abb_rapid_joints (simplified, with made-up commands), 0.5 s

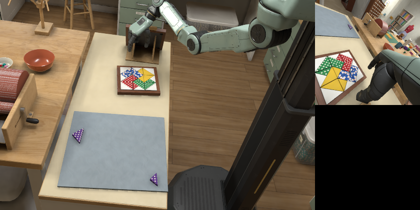R joints 55 47 55 38 -100 -83, 550 -458 163, 0 0 -100, 81 58 0, 57, tips 19 4 149, 19 107 150, 8 52 89, -14 49 79. Torso joints 671. Base. Camera 514 1056 1169, -6 -73 -68, -99 -4 13
MoveAbsJ [55.1,47.0,55.5,37.8,-100.1,-83.0], v10, fine, tool0;
g_MoveTo 56.9;
Set_thumb [19.4,3.9,148.9];
Set_index [19.1,107.4,150.2];
Set_middle [8.1,52.4,89.5];
Set_ring [-13.9,48.8,79.3];
Set_torso [670.8];
Set_base [0.0,0.0,0.0];

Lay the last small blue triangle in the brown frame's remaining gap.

Stop;
